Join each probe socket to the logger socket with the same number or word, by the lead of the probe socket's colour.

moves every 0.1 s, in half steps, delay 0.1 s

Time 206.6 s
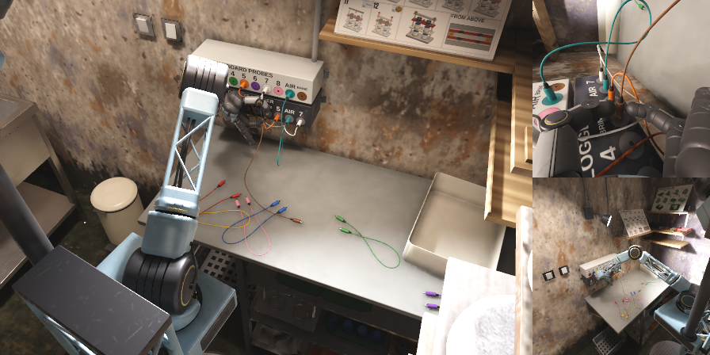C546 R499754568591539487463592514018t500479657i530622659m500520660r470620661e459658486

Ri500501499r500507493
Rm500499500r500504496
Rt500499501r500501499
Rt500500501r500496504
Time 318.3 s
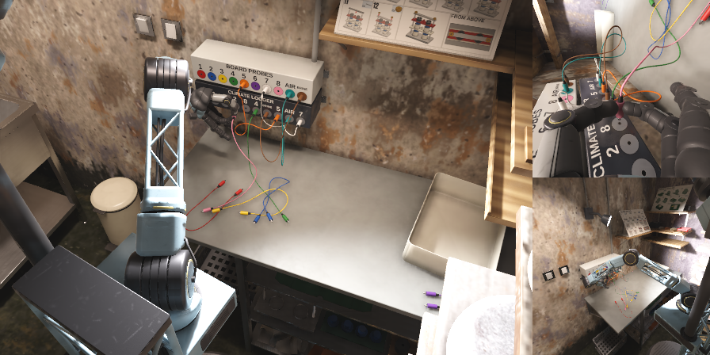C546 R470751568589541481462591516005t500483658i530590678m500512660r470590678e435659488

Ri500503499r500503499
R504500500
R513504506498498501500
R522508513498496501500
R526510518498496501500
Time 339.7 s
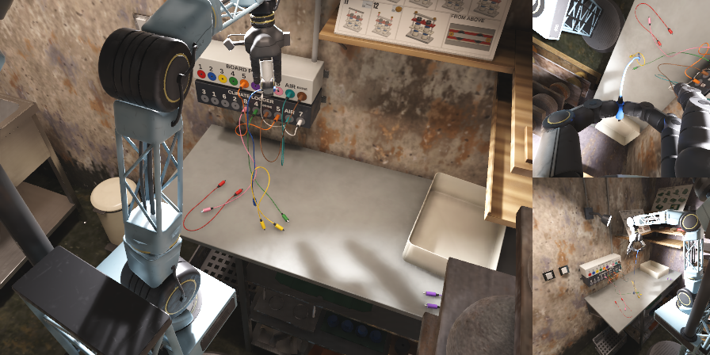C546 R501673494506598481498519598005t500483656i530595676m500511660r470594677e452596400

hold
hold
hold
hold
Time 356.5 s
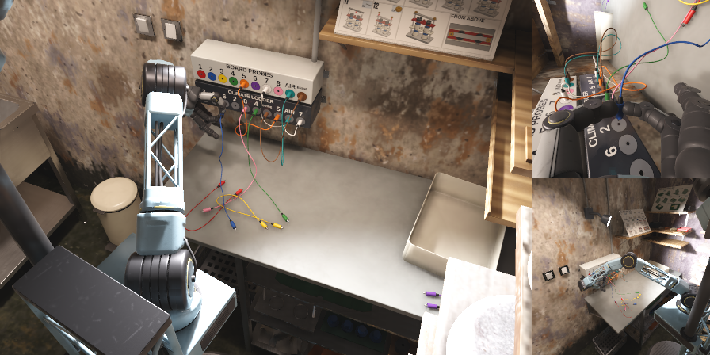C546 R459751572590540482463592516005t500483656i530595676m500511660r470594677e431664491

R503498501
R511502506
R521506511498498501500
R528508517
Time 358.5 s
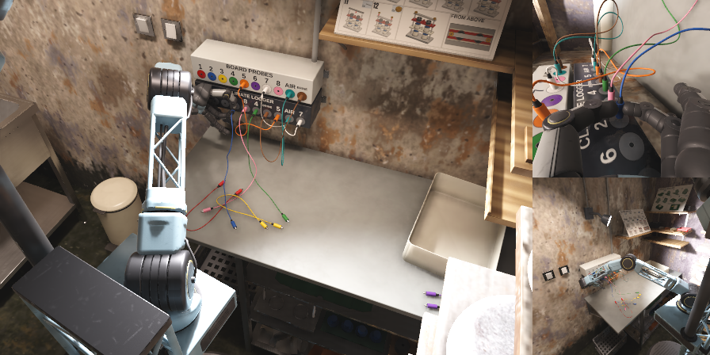C546 R469754581591539486462592514005t500483656i530595676m500511660r470594677e434670493

R498496511
hold
Rm500471479
hold
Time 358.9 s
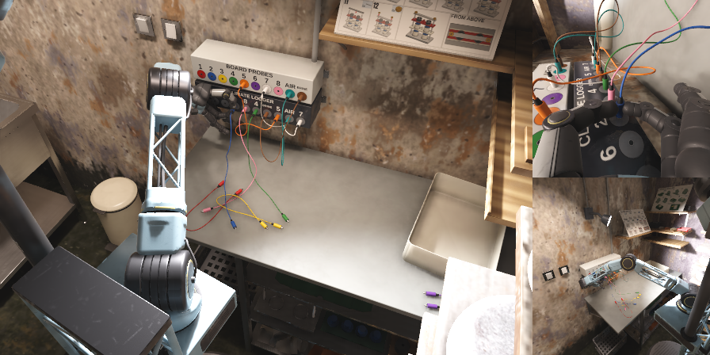C546 R469754581591539487462592513005t500483656i530595676m500511660r470594677e434669493

hold
R500498504
R500498500500500500500t500513493m500477486
R500498500t500505498m500491496
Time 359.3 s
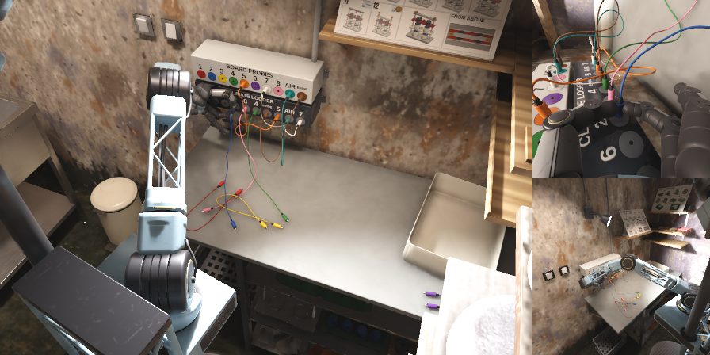C546 R469754581591539487463592513005t500483656i530595676m500511660r470594677e434669493

Rt500499500m500499500
Rm500500499
Rt500499499m500500499
Rm500500499
Rt500497499m500502499
Rt500493500i500510495m500508499r500507497
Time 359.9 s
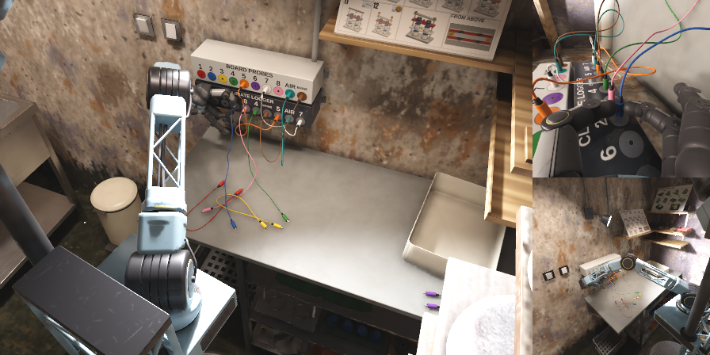C546 R468754581591539488463592513009t500481657i530595676m500514661r470594677e434669493

Ri500517491m500509499r500521488
Rt500496501i500517490m500506500r500522487
Rt500500501i500516489m500502500r500520486
Rt500502501i500514489m500499500r500521482
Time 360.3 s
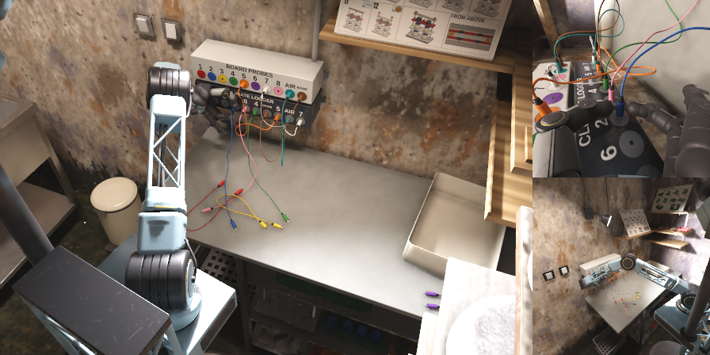C546 R469754581591539488463592513023t500475657i530609669m500521660r470610668e434669493

Rr500519482
Ri500507494r500511490
Ri500504497r500499501
Rr500494506
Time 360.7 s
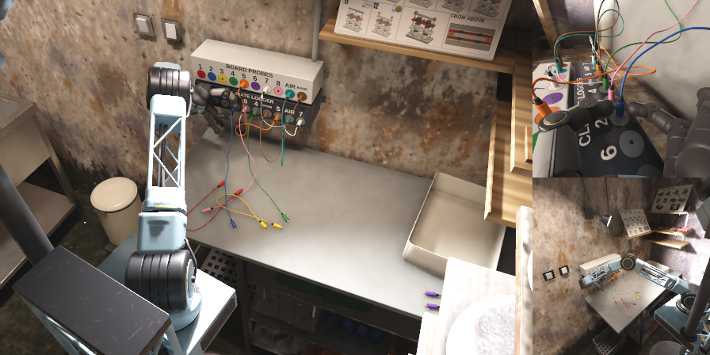C546 R468754581591539487462592513020t500477658i530622659m500521660r470631650e434669493

Rr500494506
hold
R500500494502496499500
R500502489504492499500r500499501e511476489
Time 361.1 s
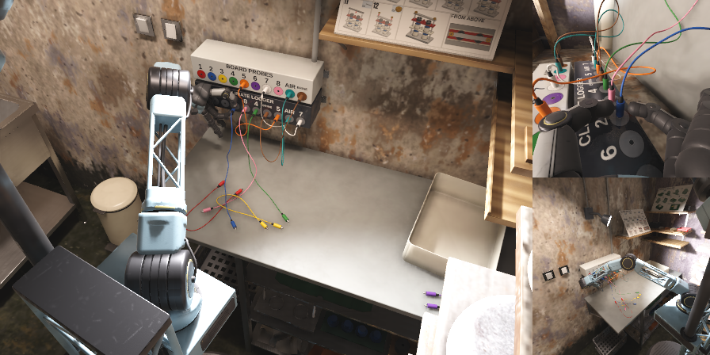C546 R468754581591539487463592513020t500477658i530625657m500520660r470626656e434669493

R501500485506488498500
R500500483507488497500
R496502484506490500500
R498502488504492500500
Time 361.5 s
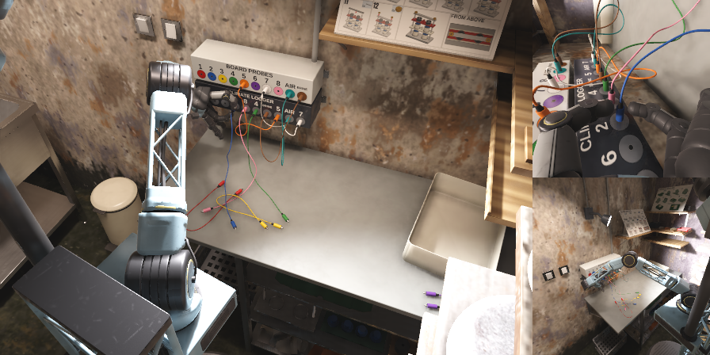C546 R469754578592538495463592514020t500477658i530625657m500520660r470625657e435663490

R500502494
hold
R500498500500500500500
Rt500503500m500497500
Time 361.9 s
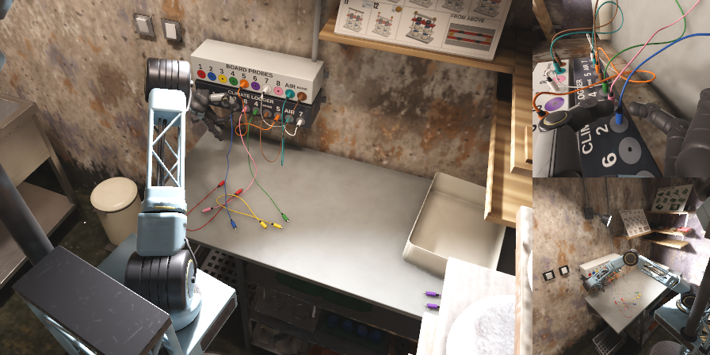C546 R468754577593538500463592514020t500477658i530625657m500520660r470625657e435659489

Rt500505500m500495500
hold
Rt500504500m500495500
Rt500504500m500495500
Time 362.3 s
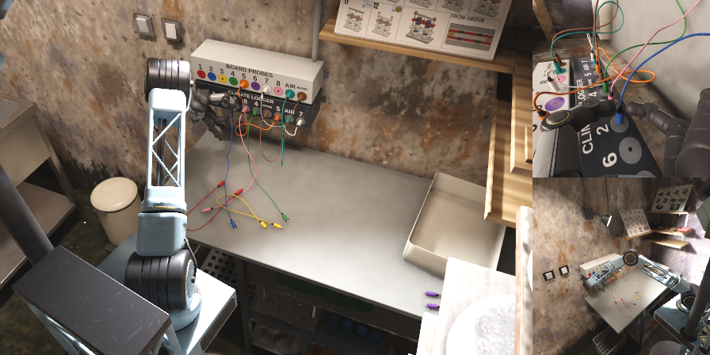C546 R468754577593538500463592514013t500480658i530625657m500517660r470625657e435659489

Rm500495500
Rt500504500m500495500
Rt500504499m500499500
Rt500502498i500499501m500496498r500499501
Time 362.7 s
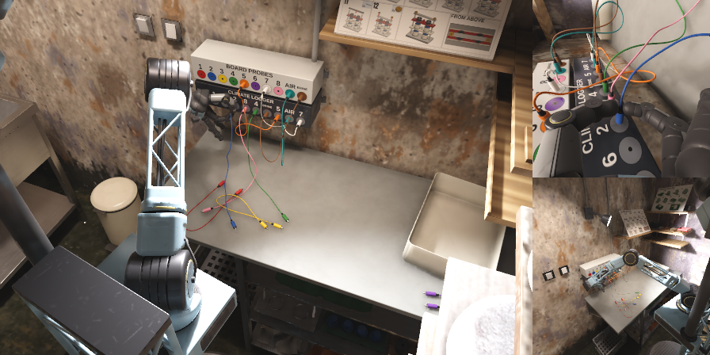C546 R468754577593538500463592514005t500484658i530625657m500512660r470625657e435659489

Rt500508494i500494505m500486491r500494505
Rt500513491i500493506m500477484r500493506
Rt500516490i500493506m500474483r500493506
Rt500514491i500492506m500477485r500492506
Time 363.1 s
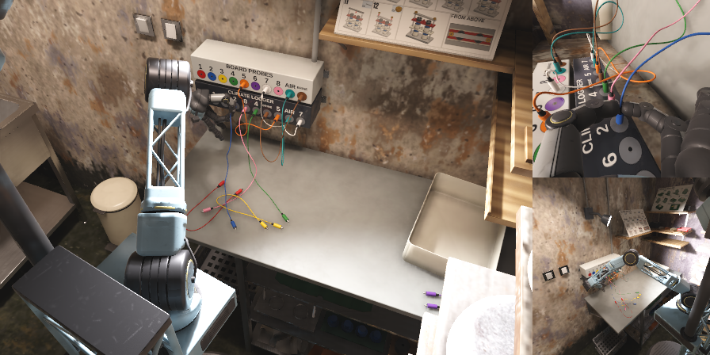C546 R468754577593538500463592514001t500486657i530621660m500510659r470621660e435659489

Rt500511494i500492506m500482489r500492506
Rt500508496i500492506m500487493r500492506
Rt500507497i500492505m500487494r500492505
R500500500t500508496i500492505m500487493r500492505
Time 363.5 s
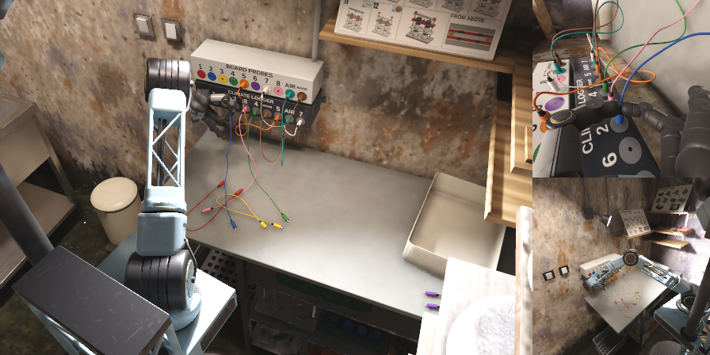C546 R468754577593538500463592514001t500486657i530612667m500510659r470612667e435659489

R498500501i500493504r500493504
R493498505i500493504r500493504
R495496508
R499496509t500509495i500495503m500485491r500495503
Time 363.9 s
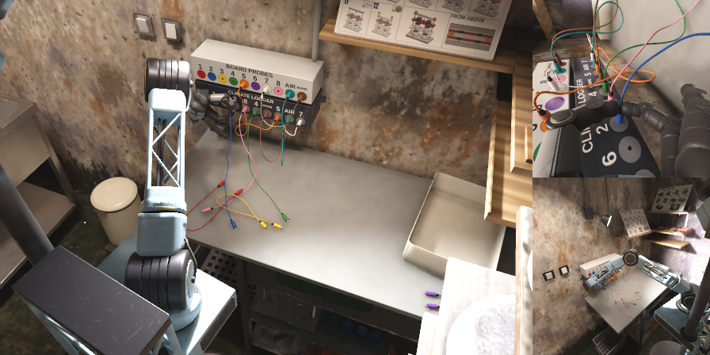C546 R468754577593538500463592514001t500486657i530603672m500510659r470603672e435660489

R504498511t500511494m500482489
R507500512t500513493m500479487
R508500514t500515491i500499500m500477485r500499500
R508500516t500516490m500475483
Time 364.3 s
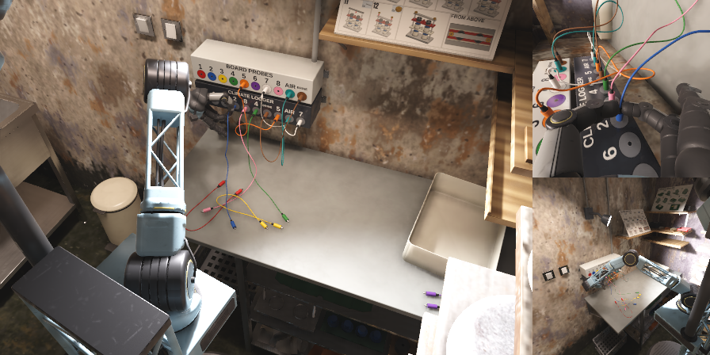C546 R467754578593538500463592514001t500486657i530599675m500510659r470599675e434660489

R509500518t500518489m500473480
R511502522i500498501m500473481r500498501
R511502523i500497501r500497501
R512502525
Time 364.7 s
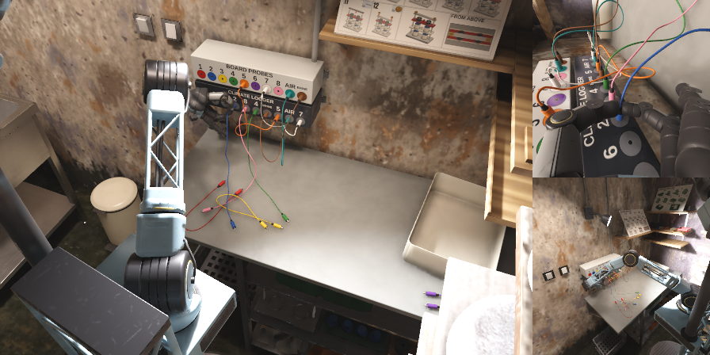C546 R467753578593538500463592515000t500486656i530598675m500510659r470598675e434661490

R512500525
hold
hold
R505500513500500500500
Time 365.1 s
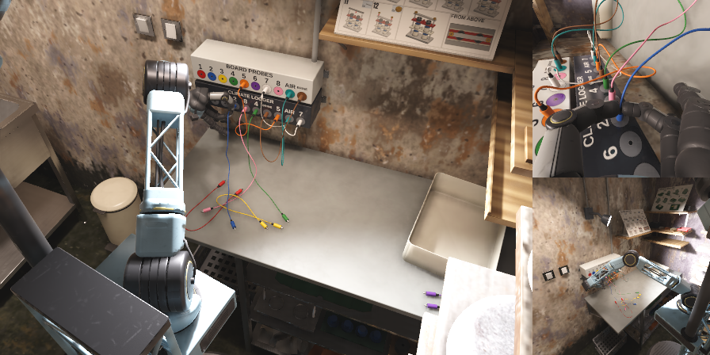C546 R467753579593538500463592515000t500486656i530595676m500510659r470595676e434661490

R501500502t500517490
R500500500t500511494i500508496m500481488r500508496
Rt500499499i500517491m500499497r500517491
Rt500490502i500522487m500511501r500522487
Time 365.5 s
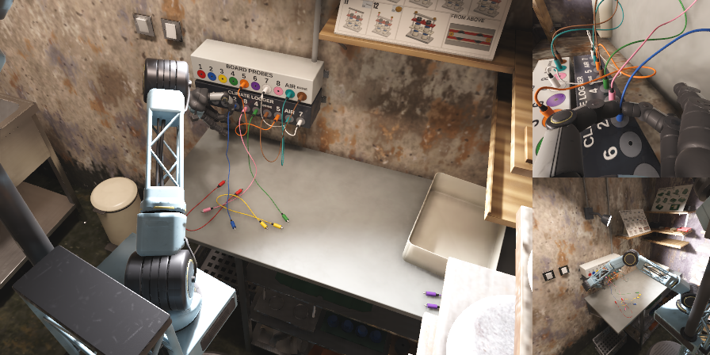C546 R467753578593537501463592515000t500486656i530596676m500510659r470596676e434660489

Rt500488502i500520487m500514501r500520487
Rt500488503i500515489m500514502r500515489
R502500499t500494500i500509492m500507501r500509492
Rt500498499m500501500
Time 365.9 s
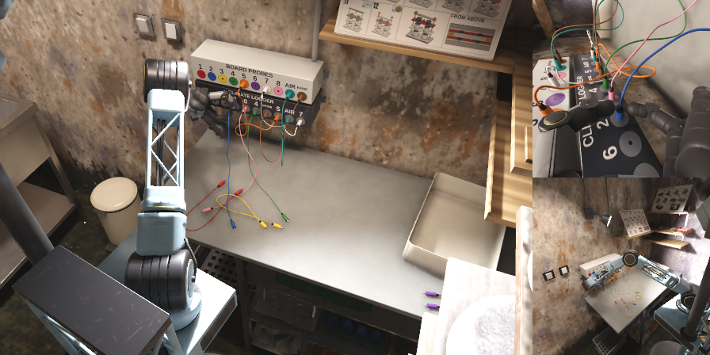C546 R467754579593538500463592515022t500476658i530620661m500522660r470620661e434660489

Rt500501499i500503497r500503497
Ri500503497r500503497
Ri500503497r500503497
Ri500503497r500503497
Ri500503497r500503497
R497498499i500503497r500503497
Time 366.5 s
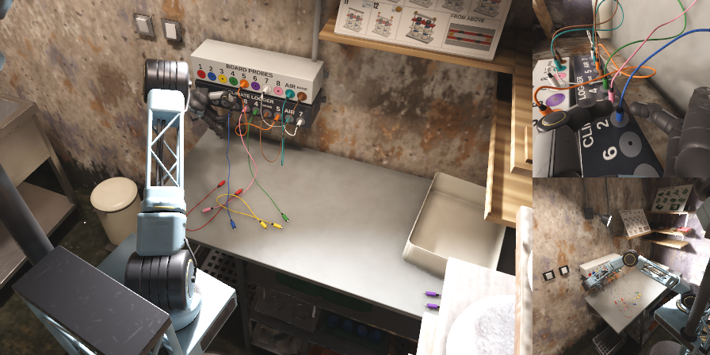C546 R467754579593538500463592515025t500475658i530619662m500523660r470619662e434660489

R481494490
R463488478i500506495r500503497
R450486449i500507494r500503497e488466479
R446488418r500503497e490450469
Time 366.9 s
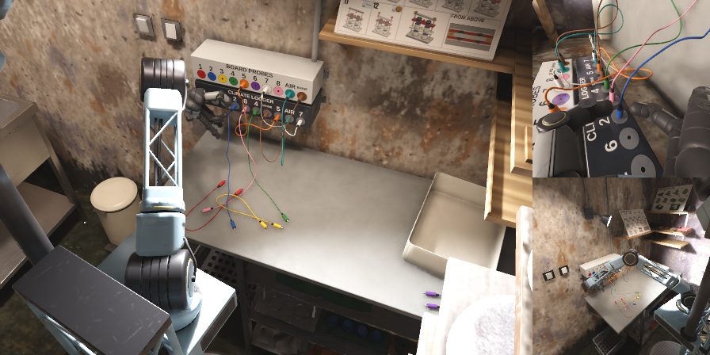C546 R462752576593538500463592515025t500475658i530620662m500523660r470617663e432659488

R443490393r500504496e487438460
R442490379e483434455
R445494371499506503500r500506495e487438456
R459498372500514506500e496450461
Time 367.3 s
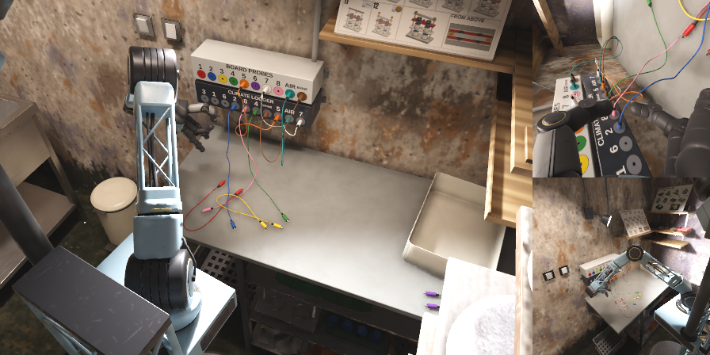C546 R450750553593538501463592515025t500475658i530625657m500523660r470615665e429646480

R484514388502538516500
R506532405506562528500r500505496
R518540420510574532500r500505496
R519540422514576531500r500505496
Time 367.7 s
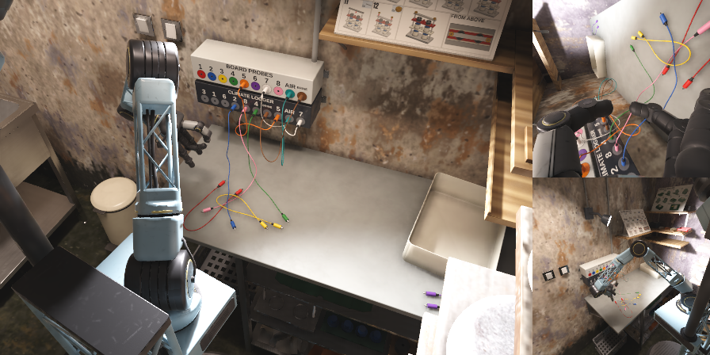C546 R448754530584550477457585530025t500475658i530625657m500523660r470619662e432639475

R519536422517574528500r500505496
R522538425521574526500
R524536430525574525500
R524534435528574521500r500502498e582466457
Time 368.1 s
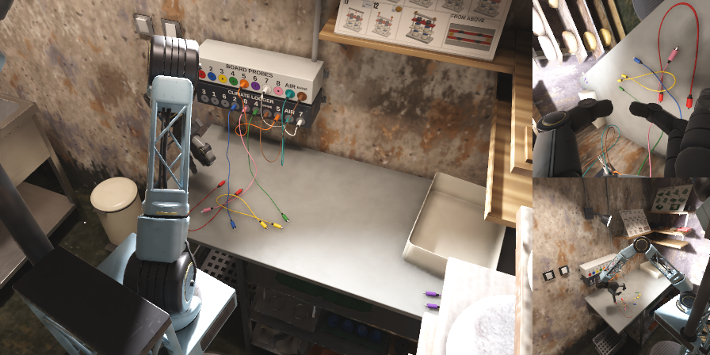C546 R451762514553568450467572561025t500475658i530625657m500523660r470623658e445636472

R526532440531572518500
R528534446533572513500
R531530452535572508500
R531530458536572505500
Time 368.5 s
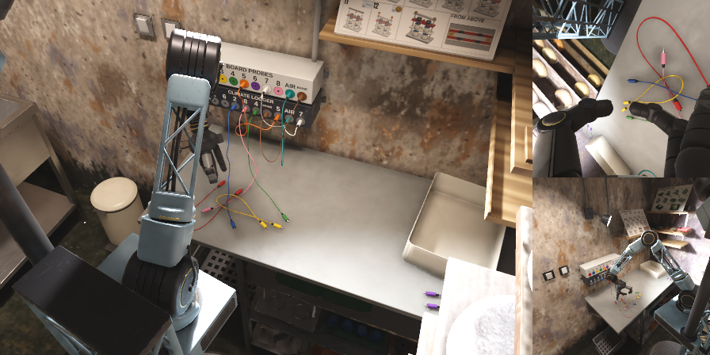C546 R455770502519584449498553585025t500475658i530625657m500523660r470623659e459628462

R532530462537572501500
R533530464535570495500
R532528466535568491500
R531528469534568487500
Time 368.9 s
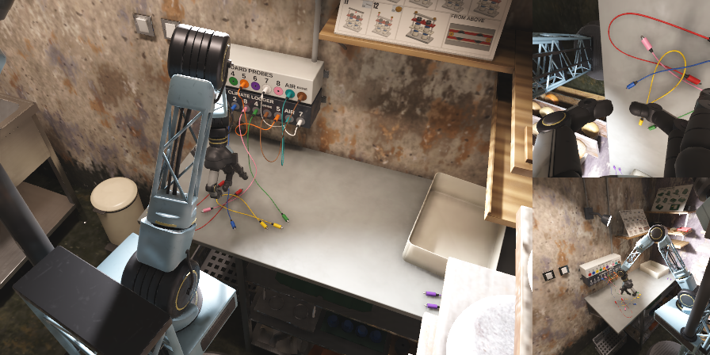C546 R461776494499594467544530585025t500475658i530625657m500523660r470623659e465619449

R533528468531570481500
R531528471529568480500
R525528475524558480500
R521528481517544483500
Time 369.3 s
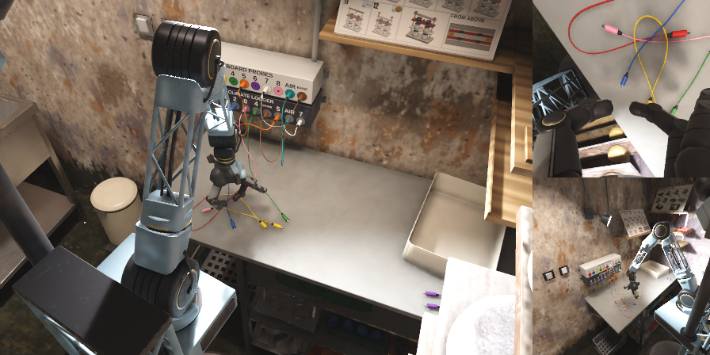C546 R467783488501599489582506557025t500475658i530625657m500523660r470623659e461613441

R511532489508524488500
R503536497502508495500
R500524500
hold
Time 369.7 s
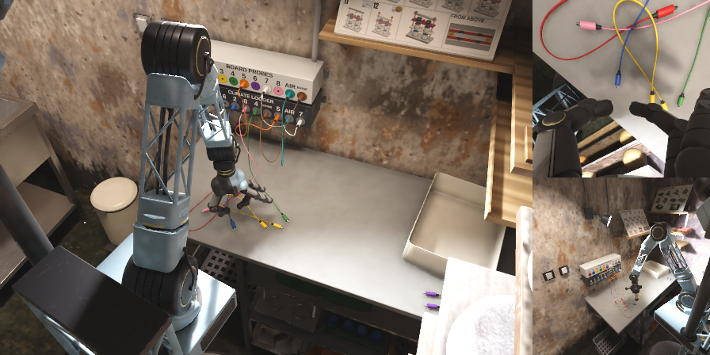C546 R469789486506600493590497543025t500475658i530625657m500523660r470623659e455614444

R500500500
hold
hold
hold
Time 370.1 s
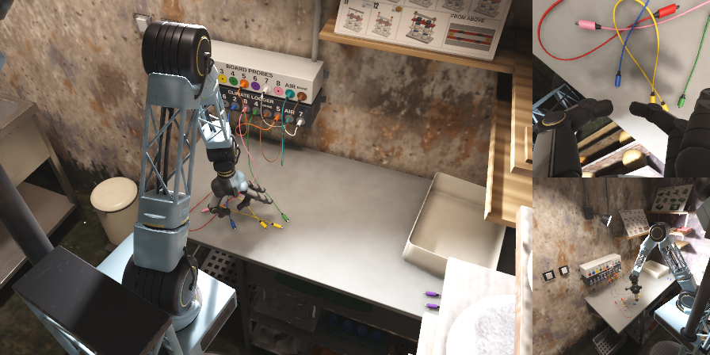C546 R469790486507600494590497543025t500475658i530625657m500523660r470623659e455615446

R497514503505506502500
R493534509508510503500
R492556512510512505500
R490568513510512505500
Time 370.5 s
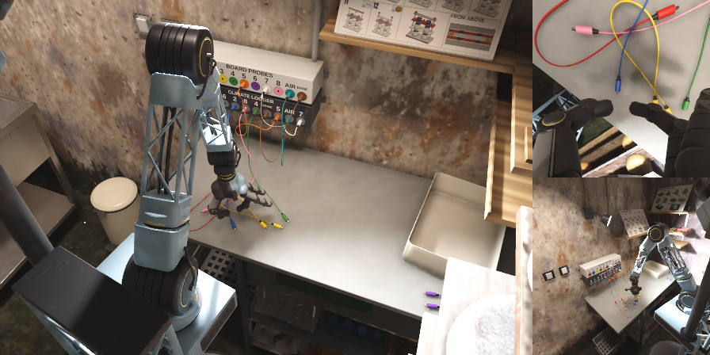C546 R468794488505600497592497539025t500475658i530625657m500523660r470623659e456616448

R492568507508510503500
R497560503
R498546501
R500532500502500499500
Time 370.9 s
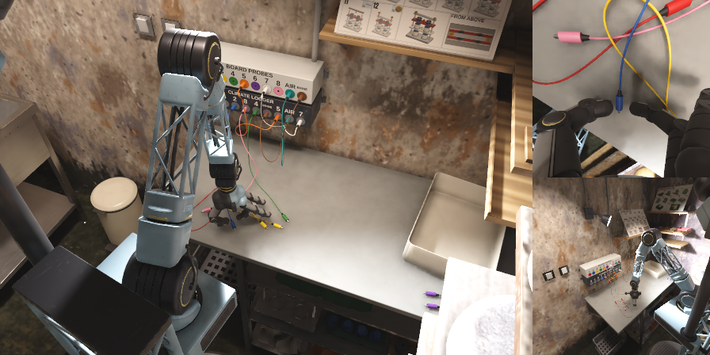C546 R467808489503600500594497534025t500475658i530625657m500523660r470623659e458625459

R500522500
R500516500
R500510500
Rt500501501m500498500r500502498
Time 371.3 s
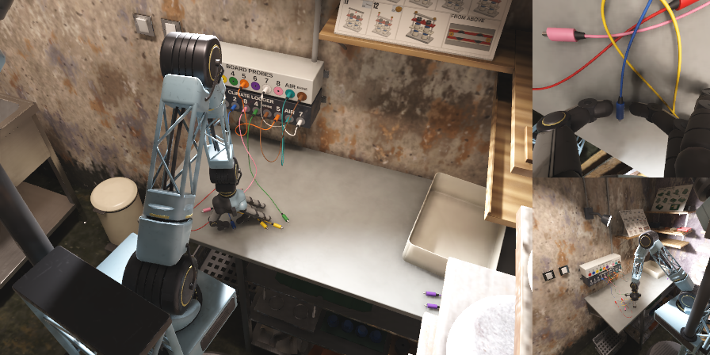C546 R467812489503600501594497534024t500476657i530625657m500523660r470623659e458630464

Rt500504501m500495500
hold
Rm500495500
Rt500502501m500495500
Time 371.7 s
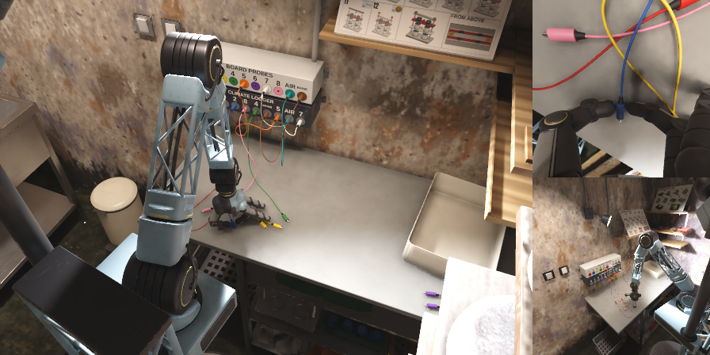C546 R467812489503600501594497534017t500479657i530625657m500519660r470622659e458630464

Rt500502501
Rt500502501m500495500
Rt500503501m500495500
Rt500503501m500500501
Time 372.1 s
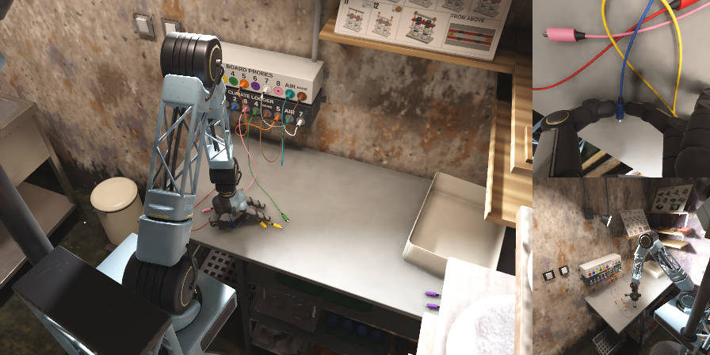C546 R467812489503600501594497534010t500481657i530625657m500514660r470622659e458630464

Rt500505498i500498502m500490495r500501499
Rt500512494i500495504m500479487r500497502
Rt500517489i500491508m500471479r500494505
Rt500517490i500492507m500472480r500492506
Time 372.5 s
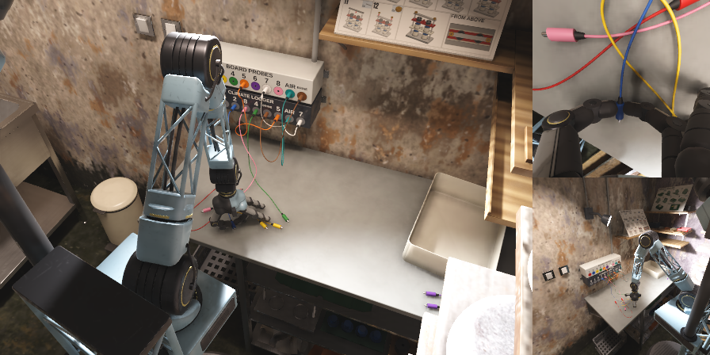C546 R467812489503600501594497534006t500483656i530621660m500512659r470619662e458630464

Ri500492506r500493505
Rt500517491i500492506m500473481r500493505
Ri500493505r500494505
Rm500472481
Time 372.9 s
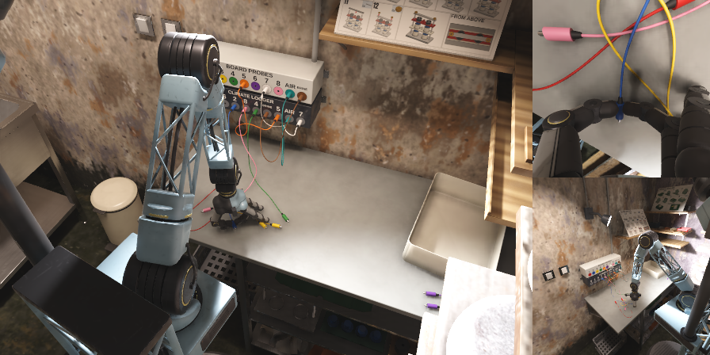C546 R468812490504600502594495534005t500483656i530613667m500511659r470613666e457630464

hold
hold
hold
hold
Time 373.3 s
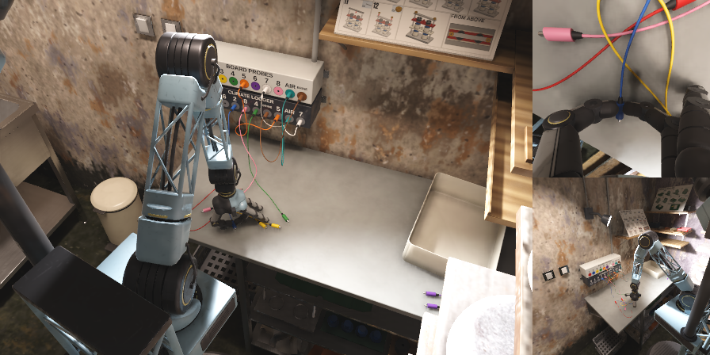C546 R467812490505600502594495533005t500484656i530612668m500511660r470613667e456630465

R499492498t500518490i500496503m500471480r500495504
R499480498
R499462498
R496444500499496503500
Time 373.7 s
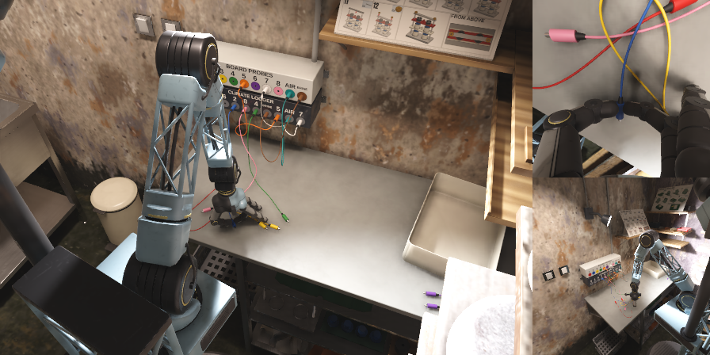C546 R467809489504600502594496534005t500484657i530608670m500512660r470608670e456628463

R483424507494476502500
R468408512490454502500e511444425
R457396523489436500500e506444421
R455388528490428497500
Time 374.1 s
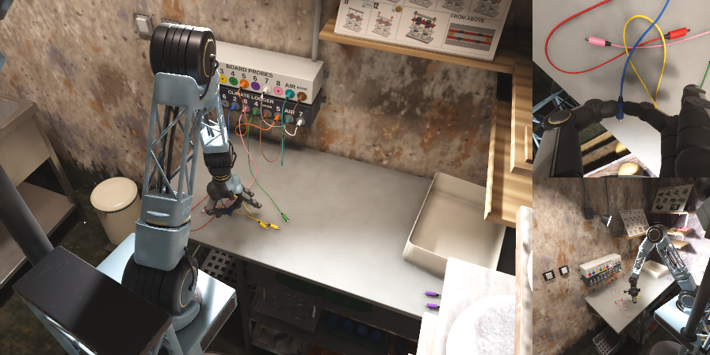C546 R463793491503600498585498553004t500484657i530608670m500512660r470606672e457618450

R450386532492424497500
R450388537496422495500
R456392547504422494500
R460396556510424494500
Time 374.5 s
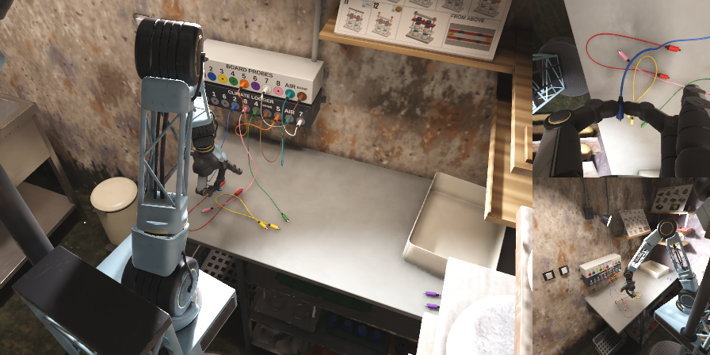C546 R453770498508600498544498590004t500484657i530608670m500512660r470606672e454608434

R466400567514424497500
R471406576517426500500
R477416578519432504500
R478426575520438507500
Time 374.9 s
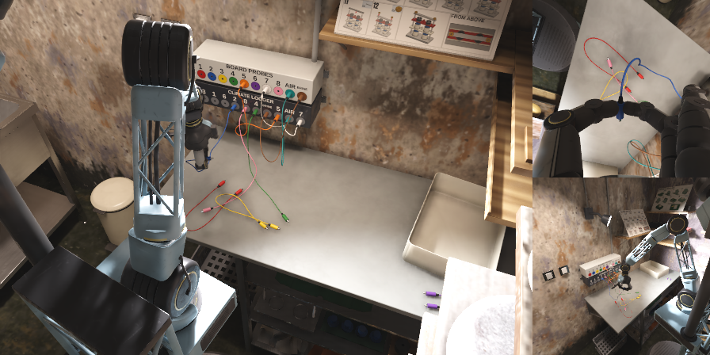C546 R446749513507599514491487599004t500484657i530608670m500512660r470606672e452602421

R481434572521444509500
R485442566521450511500
R486448563522454513500
R485454562525458516500
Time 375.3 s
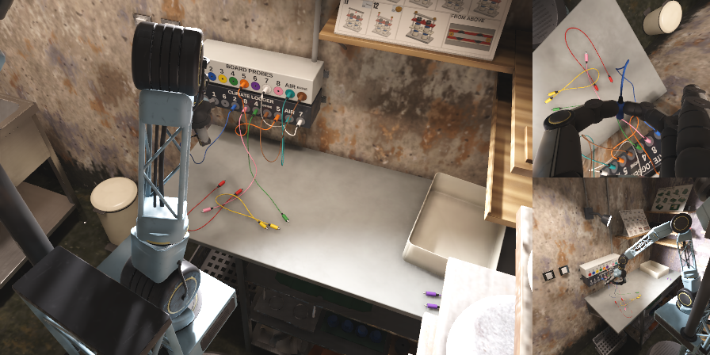C546 R442736528493596528456472585004t500484657i530608670m500512660r470606672e457601416

R486462559527462520500e568516499
R486464559528464523500e575522505
R487468554529468525500e585528510
R489474549529472525500e601538510
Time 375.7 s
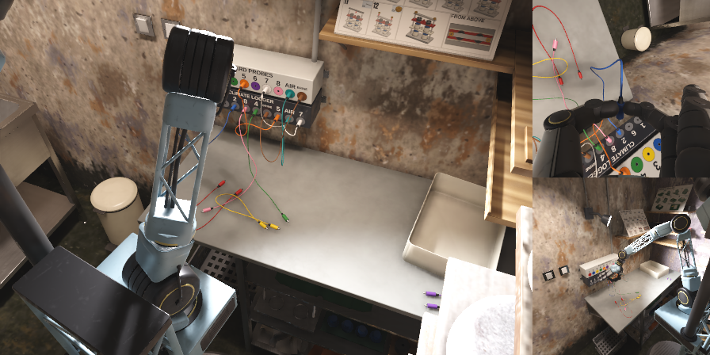C546 R438727541471587540440451563004t500484657i530608670m500512660r470606672e470604416

R491480544528476528500e617550513
R493482543529476530500e627564517
R493484542527478530500e628576521
R493486537525480531500e625586522
